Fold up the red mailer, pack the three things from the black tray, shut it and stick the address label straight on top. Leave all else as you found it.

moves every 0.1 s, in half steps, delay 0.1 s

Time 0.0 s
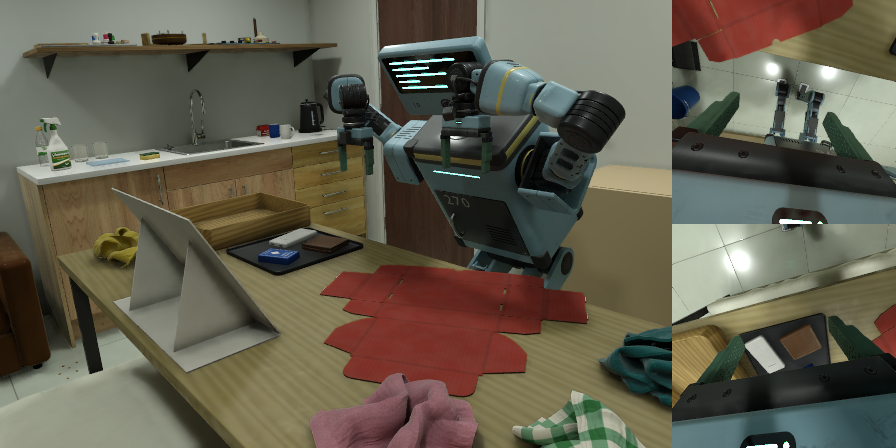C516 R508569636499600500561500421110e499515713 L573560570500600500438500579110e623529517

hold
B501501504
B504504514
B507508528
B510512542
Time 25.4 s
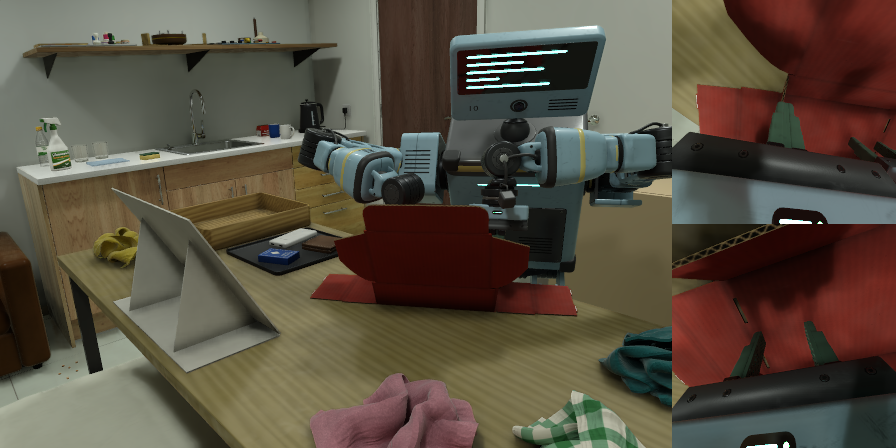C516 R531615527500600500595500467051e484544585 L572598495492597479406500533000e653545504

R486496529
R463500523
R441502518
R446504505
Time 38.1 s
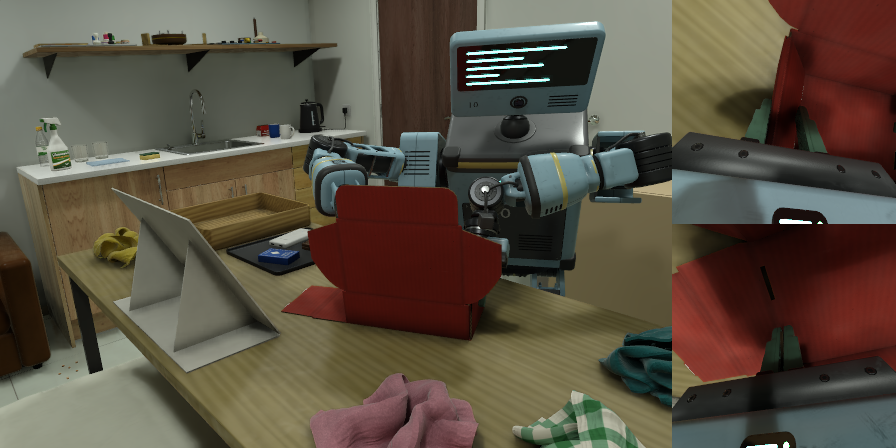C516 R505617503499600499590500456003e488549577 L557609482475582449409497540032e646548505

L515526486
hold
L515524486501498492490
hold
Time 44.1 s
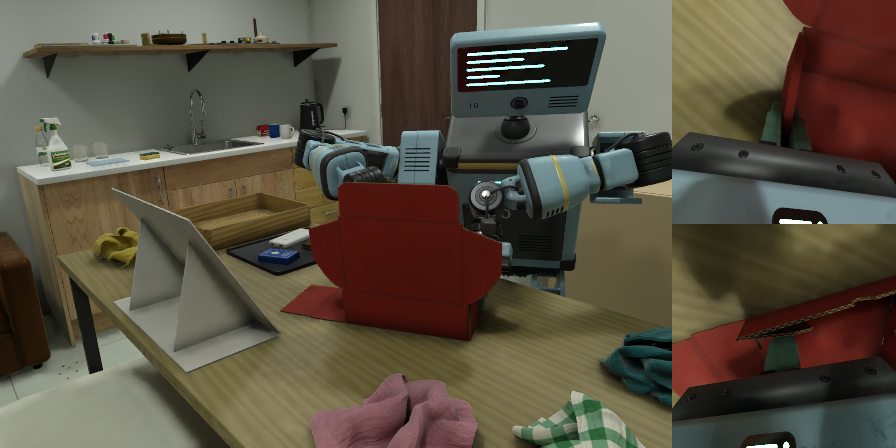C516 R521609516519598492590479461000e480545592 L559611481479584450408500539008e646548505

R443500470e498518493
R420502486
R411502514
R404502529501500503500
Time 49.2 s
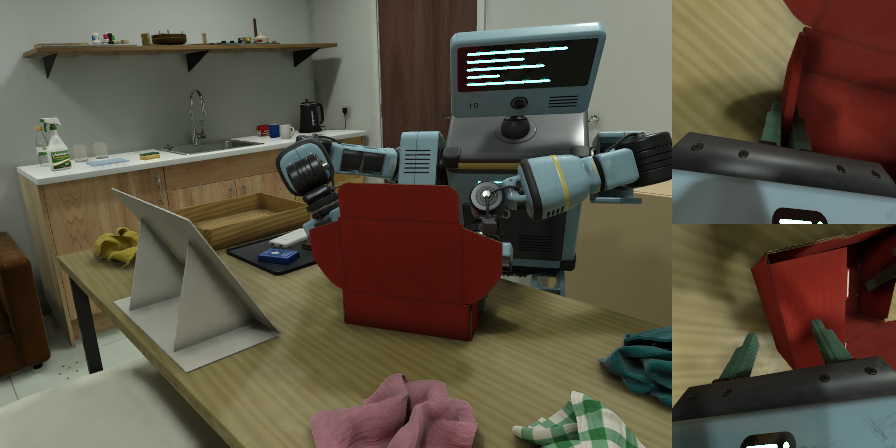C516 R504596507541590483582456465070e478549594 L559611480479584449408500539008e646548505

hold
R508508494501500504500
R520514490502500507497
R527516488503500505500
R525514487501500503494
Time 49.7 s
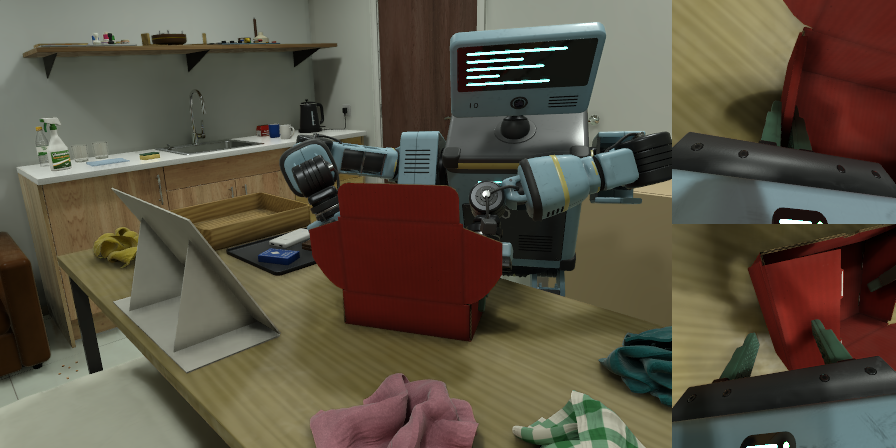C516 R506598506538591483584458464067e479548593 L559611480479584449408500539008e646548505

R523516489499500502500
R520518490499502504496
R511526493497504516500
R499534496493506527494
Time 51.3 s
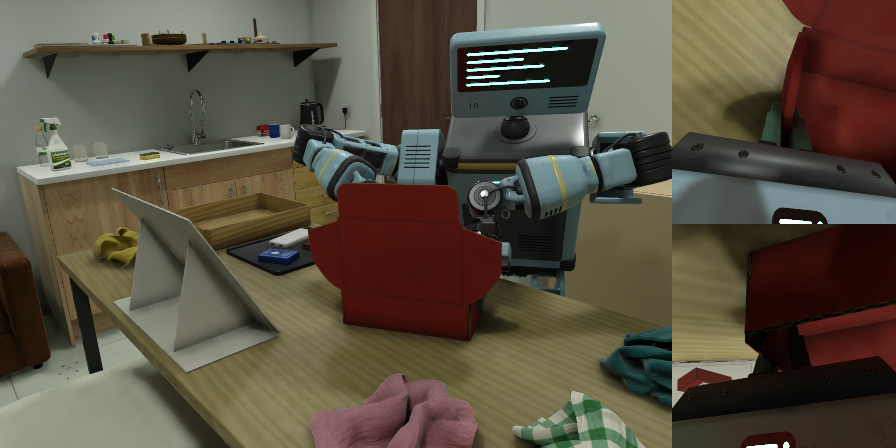C516 R504611504479584450592500461012e479543596 L558611481479584449408500538008e645548505

hold
hold
hold
hold
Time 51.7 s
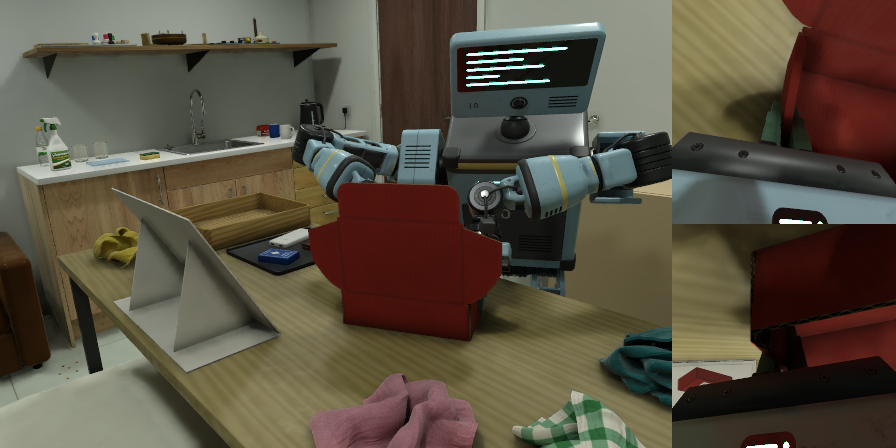C516 R504611504479584450592500461009e479543597 L559611481479584449408500538008e645548505

R497502497
hold
R497502497500502500500
hold
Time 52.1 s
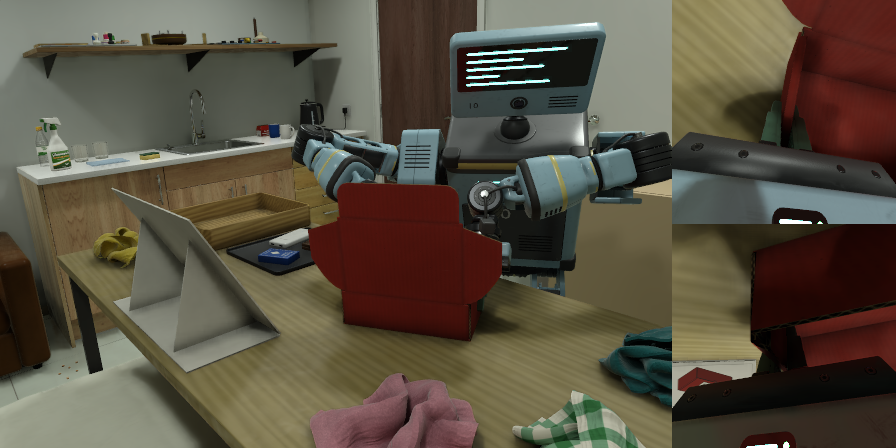C516 R504611504479584450592500461009e479543597 L559611481479584449408500538008e645548505

R497502497499502502520 L501510498502502501520
R494504498501500503500 L503512497501500498500
R492508499502498507500 L506516496499500496500
R487510500504498512500 L507510492497500491500
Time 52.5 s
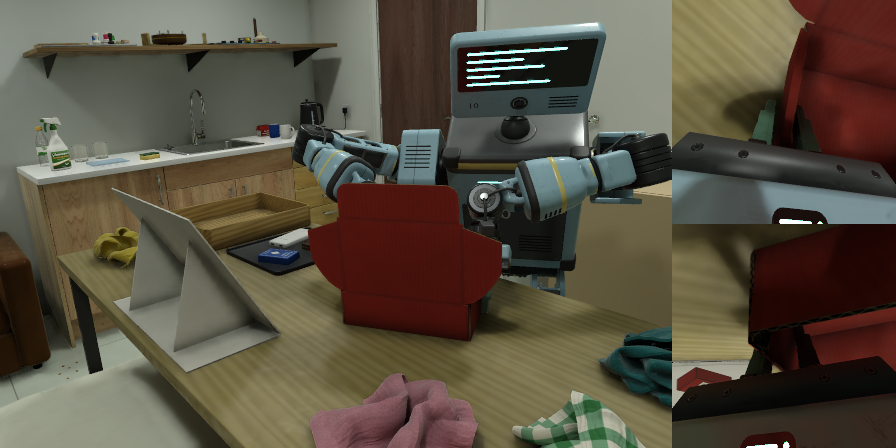C516 R503612504479584450592501462029e479543596 L559613481481584449407502538028e645548505

R485510501507500517500 L509510492495500484500
R483514501508502520500e510500476 L510512491493500483500
R484520499508502515500 L508518490492500485500
R486530497504502508500 L507528492
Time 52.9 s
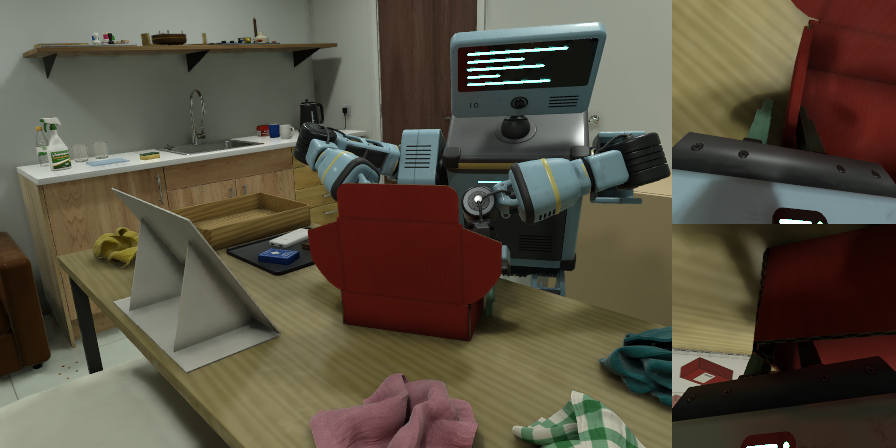C516 R502613504469583453592513463029e481542593 L560614480489583446408512538029e642548506

R488538498 L504538493
R488544498501502503500 L504544493
R488546498 L504546493
R488546498 L503544491
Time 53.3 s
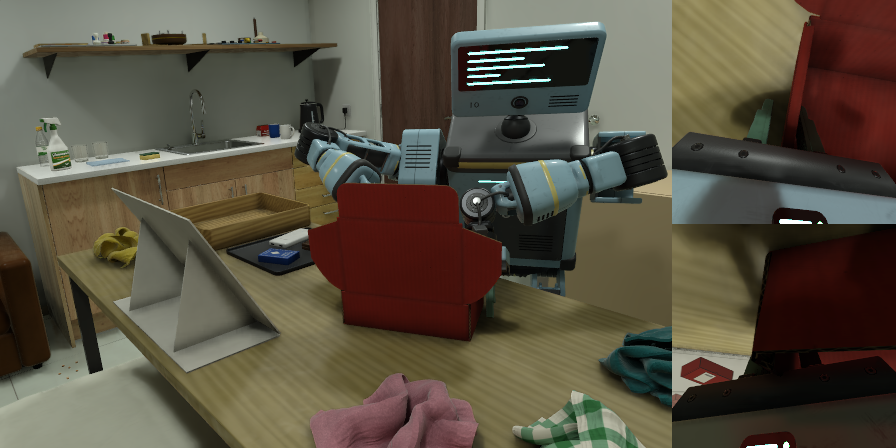C516 R502614505469583454592514463029e481542592 L561615480490584446408513538029e640549507

hold
hold
R487542496498502506507 L504542489492500497507
hold
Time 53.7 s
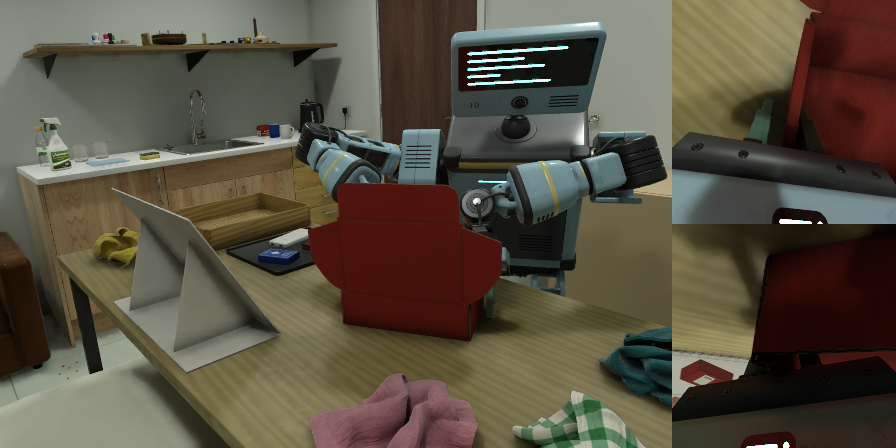C516 R502614505470584456592514463029e481542591 L561615480490585448408513538029e640550507

hold
hold
hold
hold
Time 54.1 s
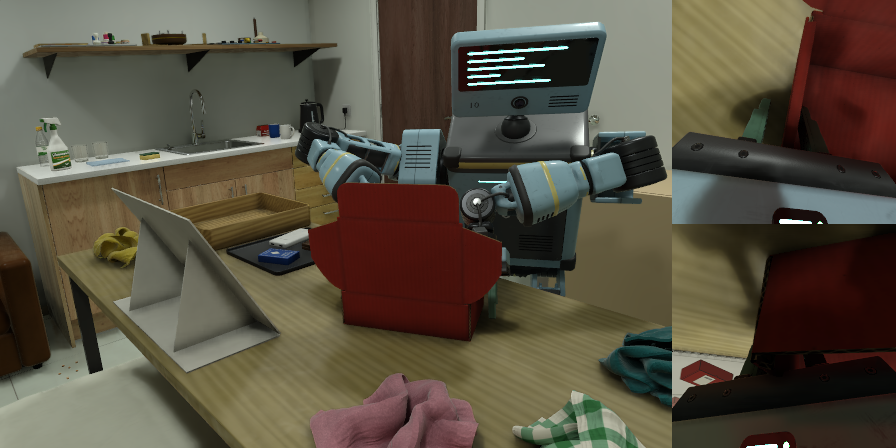C516 R502614505469585456592514463036e482542591 L561615480491585448409513538036e640550507

R487536494494502504539 L501536490490500499539
R489528494 L499528491492500499500
R494516494493502502500 L496516492492500504500
R500496494492500499500 L492496497491500508500e502490501
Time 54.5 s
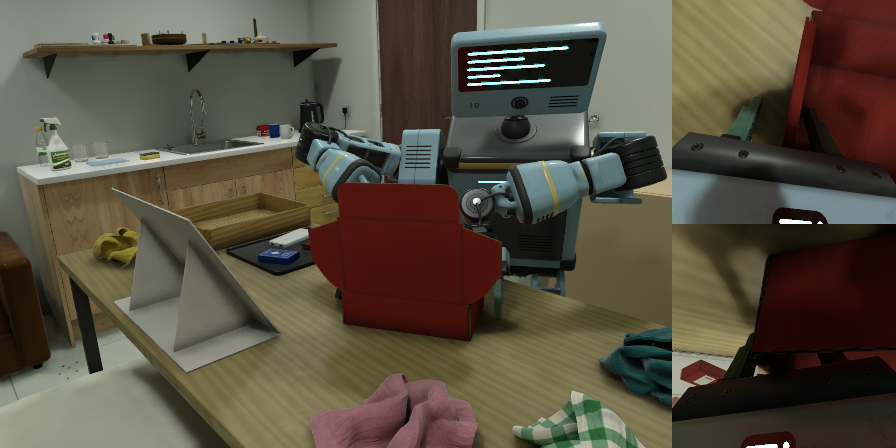C516 R502614505470585456592514463075e481542592 L561615480490585449408513538071e641550506

R506482496491500497500 L492482499493500508500e508478503
R506482496 L493482502e501486503
hold
hold
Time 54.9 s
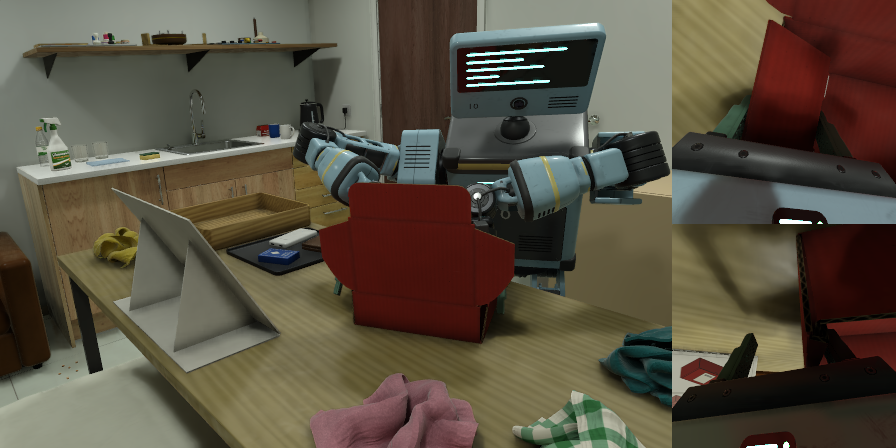C516 R503612504471584453592511462075e481541593 L560612480488584447408510538075e642548507

hold
hold
R503502499499502496492 L491486503511500510515
R508502496498504493474 L483470507522502522500
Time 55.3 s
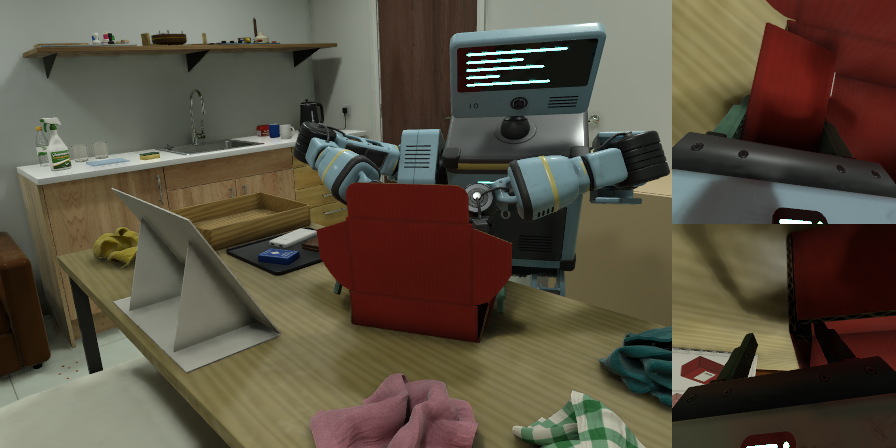C516 R503611504471583453592511462075e481541594 L559612481487584447408509538076e641547507

R510502495498502493500 L484464505527502526500
R513504494497502495475 L491466503531504527500
R510504495497502495500 L496466501536508531500
R510504495498500493484 L501468498542510533500e562528479
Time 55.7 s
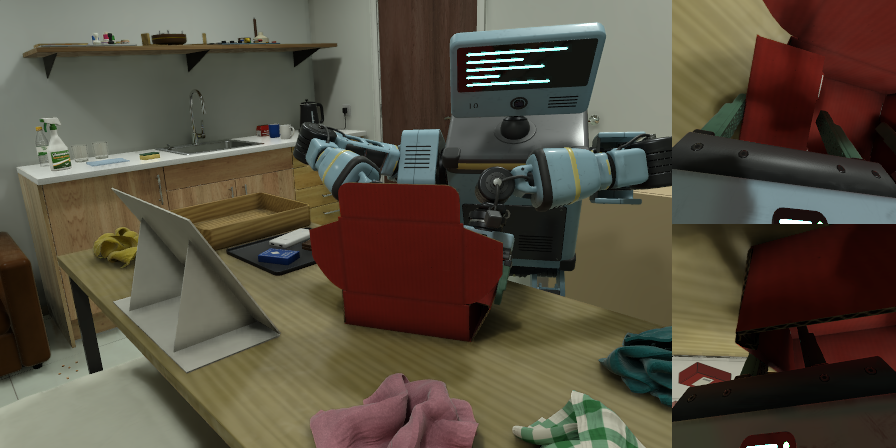C516 R505612503474584452592505460033e481542593 L556603482466589470411479539090e652551502

R510502495498500493500 L505472497541508529500
R509502497497500495480 L506478496537508523494
R505502497497500497500 L506490494527508509500
R502502501 L508500494518506498487
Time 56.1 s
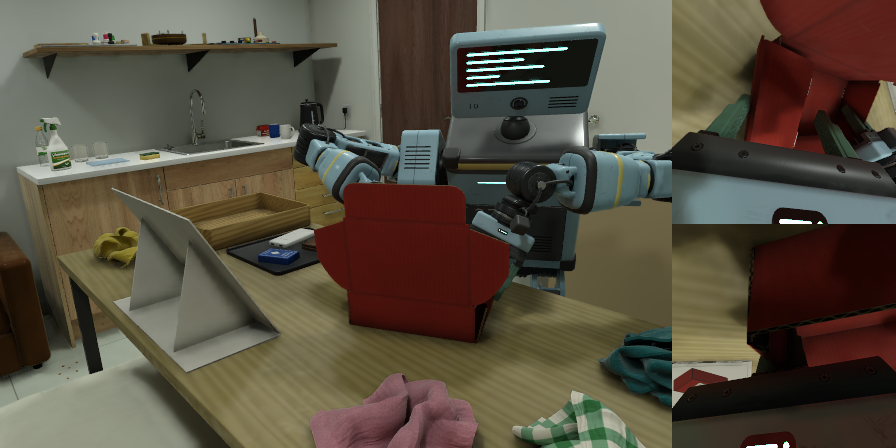C516 R507612502478584450592500460009e481543593 L558599480451587496418455535084e660557500

R500502500500500500500 L505506497511506491500
L503508497508506490492
L496512501505504491500
L488516504501502492496
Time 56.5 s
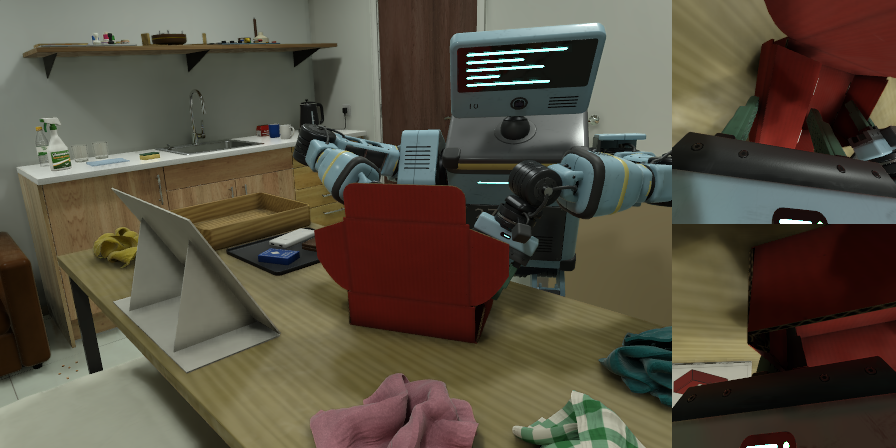C516 R507612502478584450592500460009e481543593 L559600480456590504417457536064e657558500

L491528503492500487500
L496536501483498482493
L502538501475496479500
L505536497469494479489e478474509
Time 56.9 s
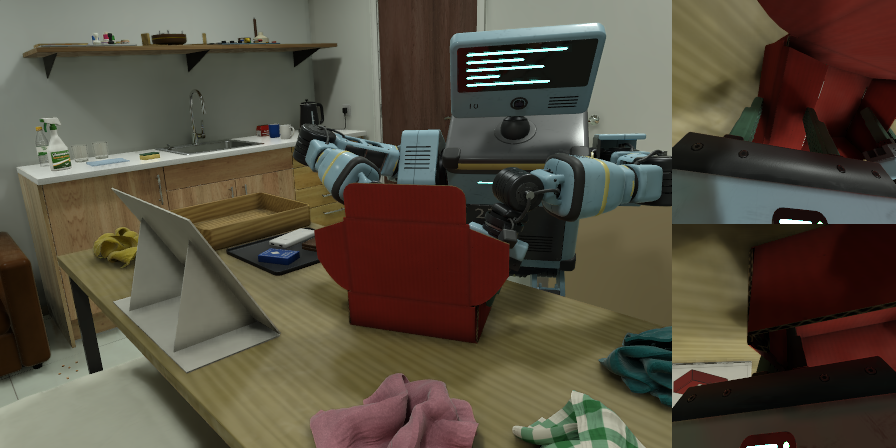C516 R507612502478584450592500460009e481543593 L557606481466594497413470538053e651557502

L510532495464494482500
L512526496463494485490
L515520494461496489487
L515512492462498494484
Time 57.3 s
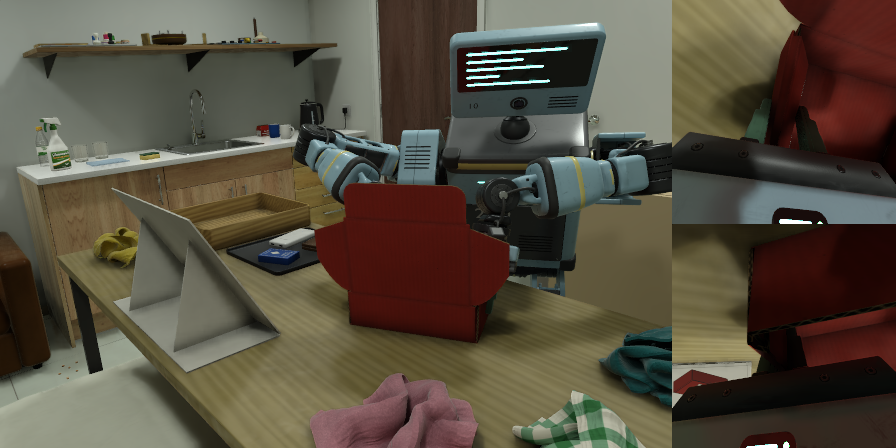C516 R507612502478584450592500460009e481543593 L559611480479593470408492539030e648552503

L516508491468498500500
L513504492477500505491
L509502492488500504483
L506502496
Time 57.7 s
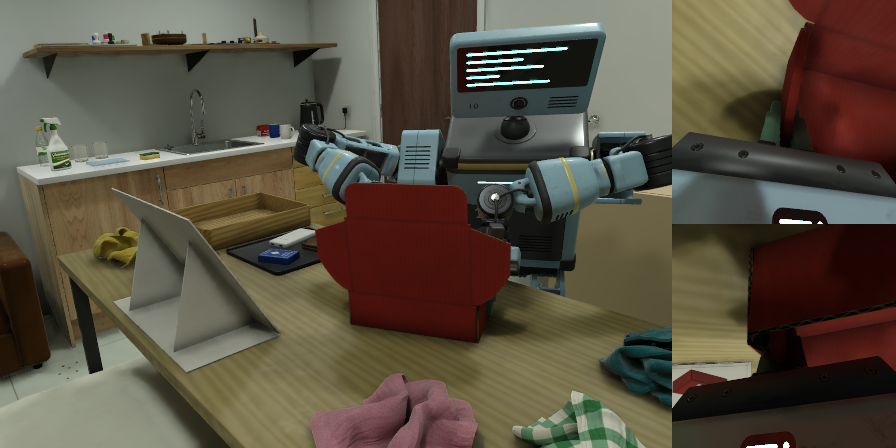C516 R508612502478584450592500460009e481542593 L562613478479584450408500539009e649549504

hold
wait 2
R486502504 L494502500
R478502508 L482504504e485496506
R476504509 L479504506e484500505
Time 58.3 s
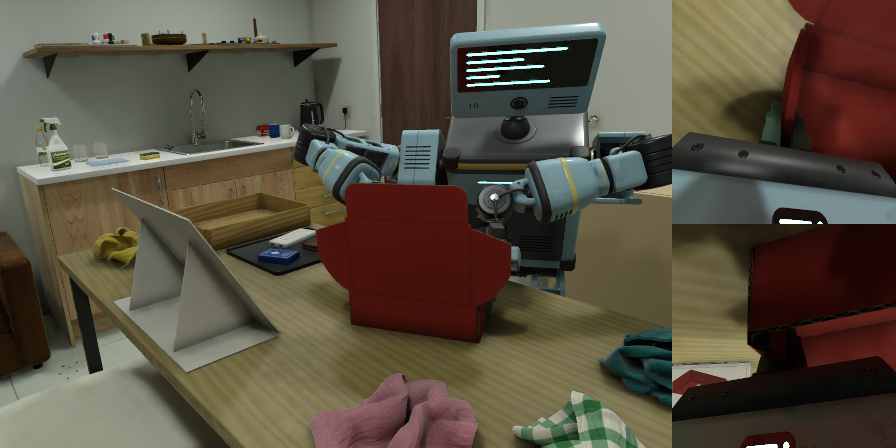C516 R507612502479584450592500460009e481543593 L562613478479584450408500539008e648549504

R481504506 L484506503e489504502
R489510501499500502500e494510506 L492510499497500501500
R492516497 L495516496495500503500
R493526496495498503500 L496526494494500504500
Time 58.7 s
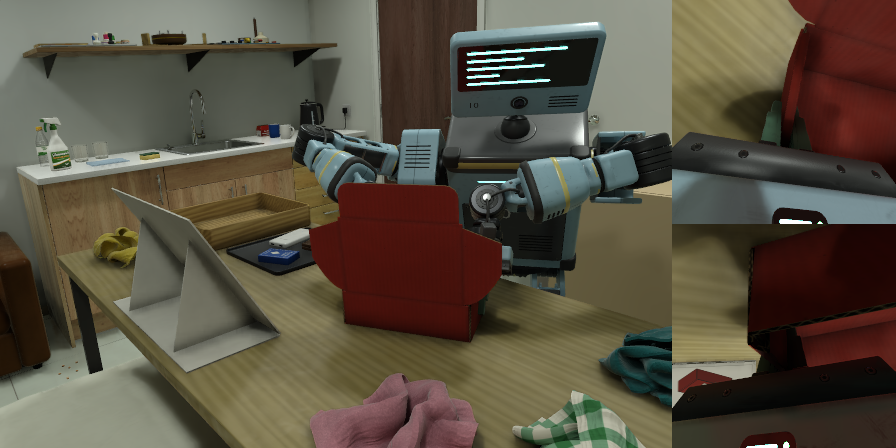C516 R504612504478584450592500460009e479543596 L559613479479584450408500539008e645548505

R492534493492498504500 L494536492492502504500
R492542493 L494542492
R490546492497498501500 L494546492497500501500
R490546492499498502500 L494546492
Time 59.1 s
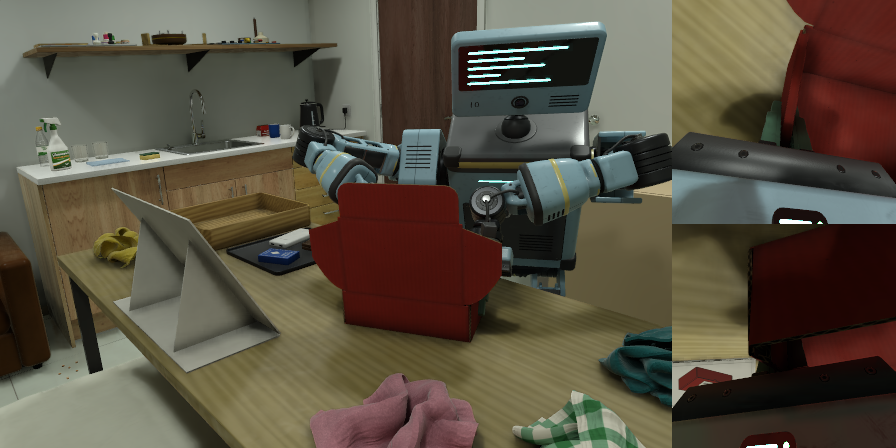C516 R504612503477581446592500460009e479544596 L559613479477581446408500539009e645549505

R492546493502498501510 L494546492502502501510
R492546493502500501507 L494546492502502501507
hold
hold
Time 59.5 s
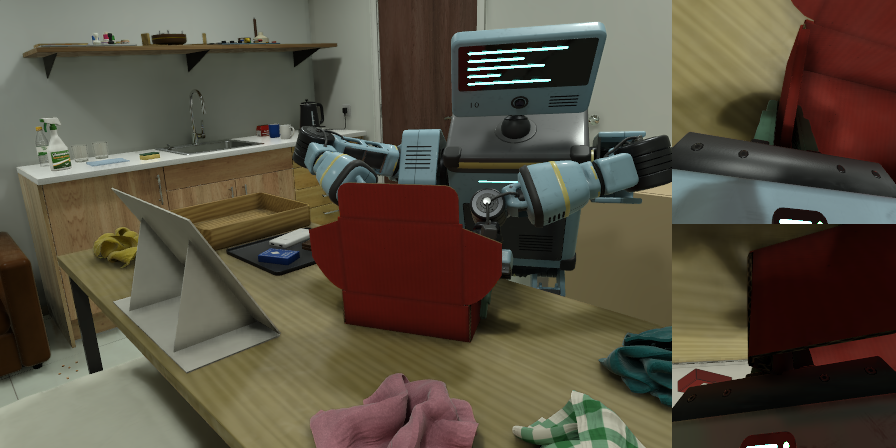C516 R504613503477582447592499460016e479545595 L558614479476581447408499540016e645550505

R488536492
R488536492496500505500 L496536486494498498500
R486536491496500507500 L499536485493498496500
R484538490496500511500 L499538485489500494500
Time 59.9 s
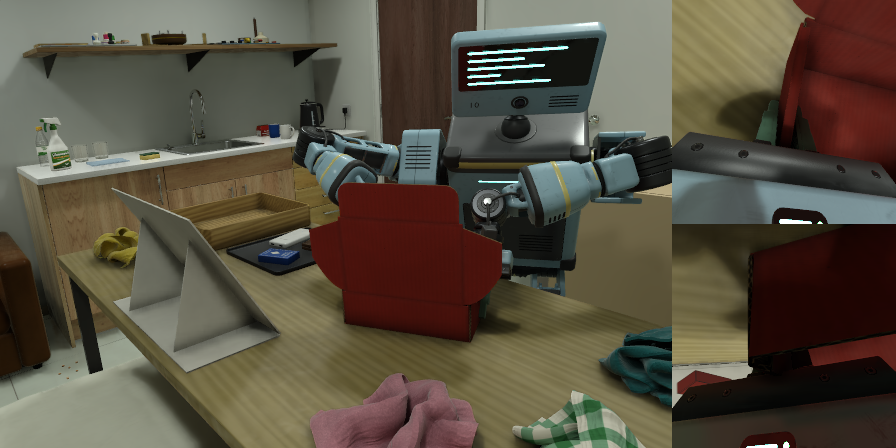C516 R504613503478582447592500460016e479545595 L558614480476582448408499540016e645550505

R484540492497500514500 L499538483488500492500
hold
hold
R484540492496504507491 L499540485491496497491
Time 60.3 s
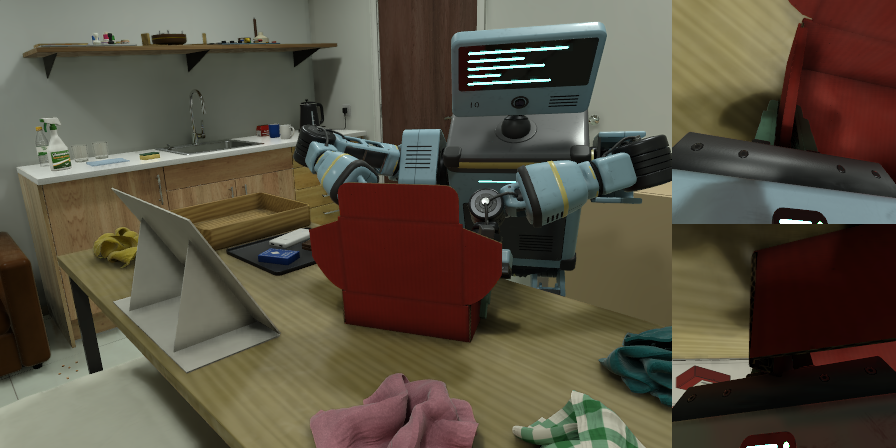C516 R504613503476581447592503462017e480544594 L558614479478582447409502541017e645550505

hold
R484540492497504509500 L501540484
hold
R484540492497504509497 L499540483491496497496
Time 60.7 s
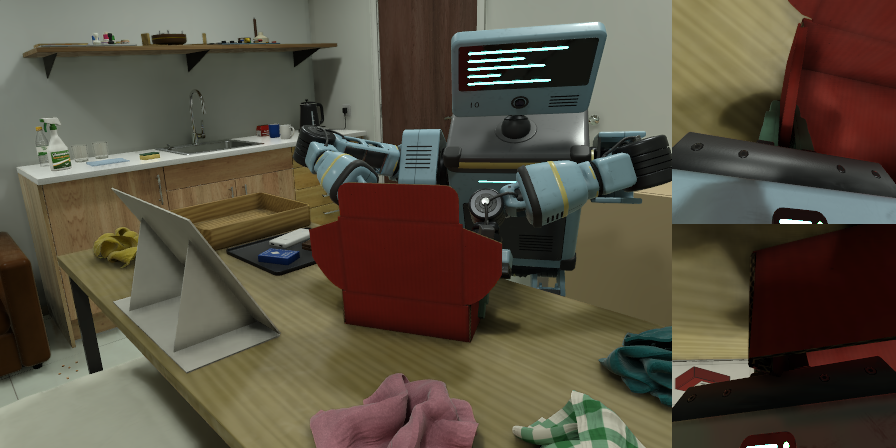C516 R504613503476582447592502462011e479544595 L558614479478581446409502541012e645550505

R484540492497504509497
R484540492497504509497 L499540485
R484540492497504509497
R484540492497504509497
R484540492497504509497
R484540492497504509497
R484540492497504509497
R484540492497504509497
R484540492497504509497
R484540492497504509495 L499540485491498497495
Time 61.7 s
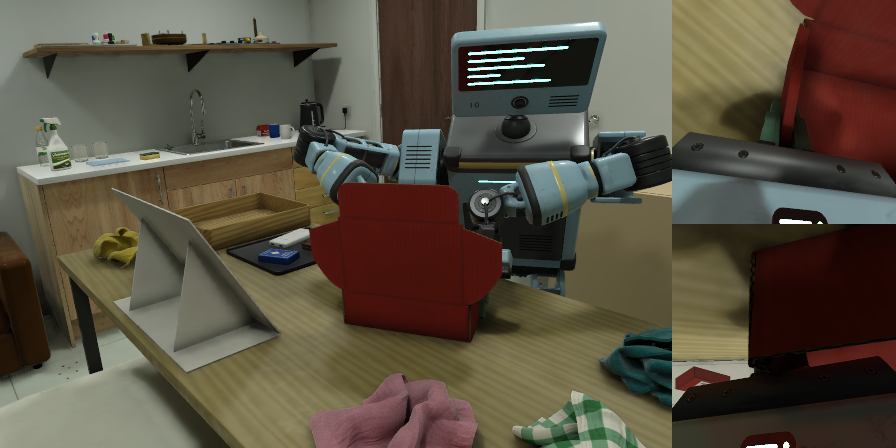C516 R504613503476582447592502462011e479544595 L559614479478582446409502540010e644550505

hold
R484540492497502509500
hold
hold
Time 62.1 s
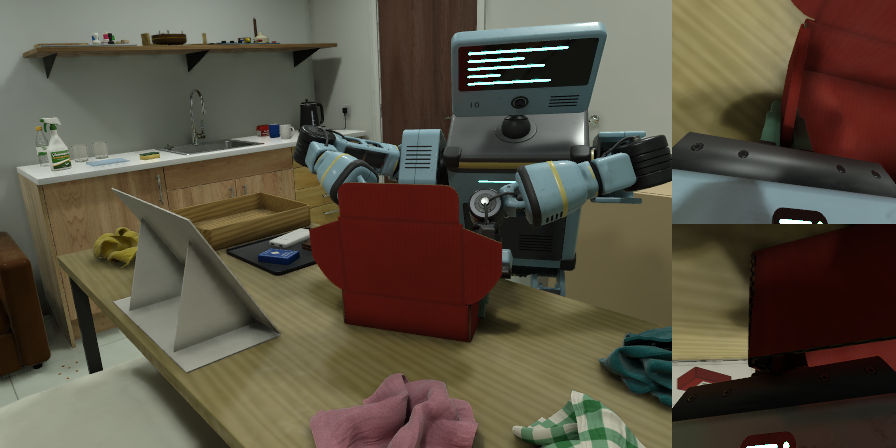C516 R504613503476582448592502461010e479544595 L559614479479582446408502540009e644550505

R487528494498500512500 L499526489491500495500
R489516496502502513500 L501516492492500491500
R490508499502502518500 L501508492490500486500
R490502499506502521506 L502502494489500482506e468488514
R490502499509504530500e522486461 L504502493486498474500
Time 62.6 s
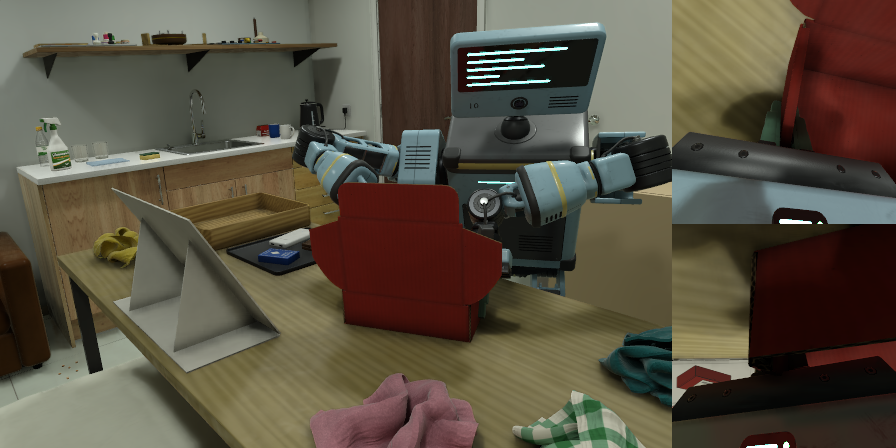C516 R504613504475582448592504461010e480543595 L559614479480582446409504541010e644549505

R489502501512504538510e530484449 L506502494482496465510
R489506501512506538500 L506508494482494465500
R491510501511504531500 L505512497484496471500
R487518500504502520500 L506520494489498484500
